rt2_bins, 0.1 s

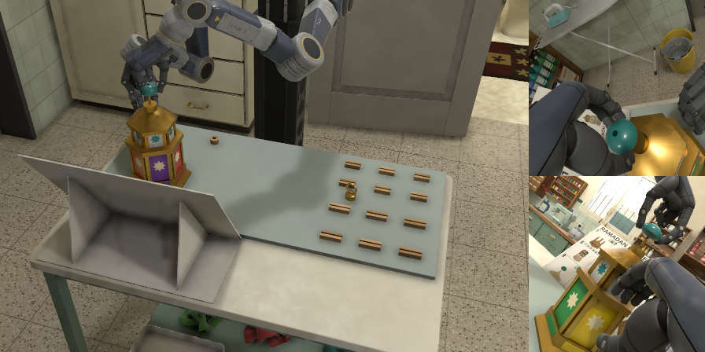R 491 -139 983, 56 41 -72, 58 42 69, 50, tips 14 15 124, 21 79 125, 4 79 125, -12 80 122, -27 82 109. L 586 -81 1119, -2 -1 -100, -50 86 0, 34, tips 15 -22 124, 24 -72 125, 6 -72 125, -10 -42 56, -22 -42 51. Base. Camera 1598 583 1813, -73 -27 -63, -35 94 1

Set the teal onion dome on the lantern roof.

0 128 128 128 128 128 128 122 128 128 128 128 128 128 128 128 128 128 128 128 128 128 128 128 128 127 128 127 119 203 128 128 128 128 128 128 128 128 128 128 128 128 128 128 128 128 128 128
